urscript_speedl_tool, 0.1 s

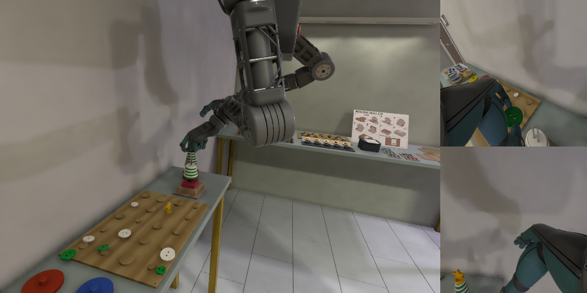R -29 213 1154, -44 79 -42, -86 -24 45, 96, tips 15 -12 123, 21 106 124, 4 106 125, -13 107 122. L -89 295 848, -25 93 26, 74 1 68, 22, tips 17 -22 107, 17 -71 108, 6 -45 63, -10 -43 56. Base. Camera 479, 2 30 95, 100 -7 0

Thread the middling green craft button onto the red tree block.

speedl(in_tool([0.000, 0.000, 0.000, 0.00, 0.00, 0.00]), a=5) # right
rq_move(0) # right
set_thumb([0.000, 0.000, 0.000]) # right
set_index([0.000, 0.000, 0.000]) # right
set_middle([0.000, 0.000, 0.000]) # right
set_ring([0.000, 0.000, 0.000]) # right
speedl(in_tool([0.018, 0.050, 0.025, -0.01, 0.00, -0.02]), a=5) # left
rq_move(239) # left
set_thumb([0.000, 0.000, 0.000]) # left
set_index([0.000, 0.000, 0.000]) # left
set_middle([0.000, 0.000, 0.000]) # left
set_ring([0.000, 0.000, 0.000]) # left
set_base([0.000, 0.000, 0.00])
